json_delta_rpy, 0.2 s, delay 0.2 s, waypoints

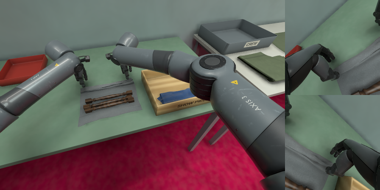R 706 93 59, -16 -6 -99, 95 27 -17, 46, tips 17 16 123, 26 78 125, 6 78 125, -15 78 121. L 642 311 60, -17 -6 -98, -94 -28 18, 46, tips 16 -15 124, 26 -78 125, 6 -78 125, -15 -78 121. Base. Head 0 49. Camera 128 0 535, 66 0 -75, 0 -100 0

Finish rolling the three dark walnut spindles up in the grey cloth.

{"right": {"position": {"x": -3.5, "y": 2.3, "z": 3.8}, "rotation": {"roll": 0.7, "pitch": 0.5, "yaw": 0.0}, "grip": 0.47, "thumb": {"thumb_x": 0.1, "thumb_y": -0.1, "thumb_z": 0.0}, "index": {"index_x": 0.2, "index_y": 0.1, "index_z": 0.0}, "middle": {"middle_x": 0.0, "middle_y": -0.1, "middle_z": -0.3}, "ring": {"ring_x": -0.2, "ring_y": 0.1, "ring_z": 0.0}}, "left": {"position": {"x": -1.3, "y": -2.8, "z": 4.6}, "rotation": {"roll": 0.0, "pitch": -0.5, "yaw": 0.0}, "thumb": {"thumb_x": 0.1, "thumb_y": 0.3, "thumb_z": 0.0}, "index": {"index_x": 0.1, "index_y": -0.1, "index_z": 0.0}, "middle": {"middle_x": 0.0, "middle_y": -0.1, "middle_z": 0.0}, "ring": {"ring_x": -0.2, "ring_y": -0.1, "ring_z": 0.0}}, "head": {"pan": 0.1, "tilt": -0.1}}
